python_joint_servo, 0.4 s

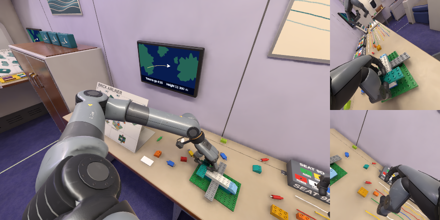R joints 29 48 -29 134 36 -94 48, 518 -139 982, 0 0 -100, 98 18 0, 25, tips 17 18 107, 27 75 109, 6 44 75, -13 40 66. L joints 46 81 -62 121 101 -43 -36, 483 182 846, 0 0 -100, -25 97 0, 10, tips 18 -28 108, 25 -64 109, 6 -44 71, -13 -41 64. Torso joints 622. Base. Head 45 35. Camera 112 62 1394, 58 58 -57, 71 -71 0
right.servo_j([0.507, 0.832, -0.500, 2.333, 0.628, -1.639, 0.840])
right.gripper.move(0.025)
right.move_thumb(0.017, 0.018, 0.107)
right.move_index(0.027, 0.075, 0.109)
right.move_middle(0.006, 0.044, 0.075)
right.move_ring(-0.013, 0.040, 0.066)
left.servo_j([0.810, 1.414, -1.083, 2.112, 1.754, -0.744, -0.622])
left.gripper.move(0.010)
left.move_thumb(0.018, -0.028, 0.108)
left.move_index(0.025, -0.064, 0.109)
left.move_middle(0.006, -0.044, 0.071)
left.move_ring(-0.013, -0.041, 0.064)
torso.move(0.622)
base.move(0.000, 0.000, 0.000)
head.move(0.785, 0.611)

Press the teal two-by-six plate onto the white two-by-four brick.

right.gripper.move(0.026)
right.move_ring(-0.013, 0.040, 0.067)
left.servo_j([0.821, 1.402, -1.078, 2.094, 1.756, -0.754, -0.610])
left.gripper.move(0.000)
left.move_thumb(0.018, -0.031, 0.107)
left.move_index(0.025, -0.061, 0.107)
left.move_ring(-0.013, -0.040, 0.064)
